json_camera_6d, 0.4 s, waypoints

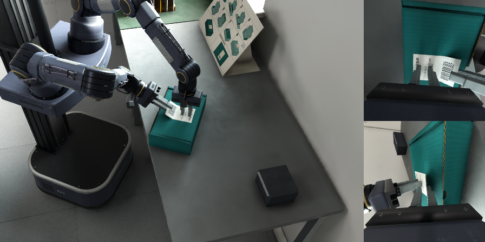R -54 -56 1573, 81 51 28, -52 43 73, 13. L 18 -34 1573, -2 63 77, -97 -21 15, 18. Base. Camera 2037, 4 -63 -78
{"right": {"position": [-0.054, -0.056, 1.573], "rotation": [-0.253, 0.744, -0.619, -0.522, 0.434, 0.735], "gripper": 0.013}, "left": {"position": [0.018, -0.034, 1.573], "rotation": [-0.257, 0.743, -0.618, -0.966, -0.212, 0.148], "gripper": 0.018}, "base": [0.000, 0.000, 0.000]}

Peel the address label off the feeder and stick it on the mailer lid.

{"right": {"position": [-0.102, -0.076, 1.548], "rotation": [-0.256, 0.742, -0.620, -0.521, 0.435, 0.734], "gripper": 0.013}, "left": {"position": [0.018, -0.033, 1.576], "rotation": [-0.265, 0.742, -0.615, -0.964, -0.219, 0.151], "gripper": 0.018}, "base": [0.000, 0.000, 0.000]}
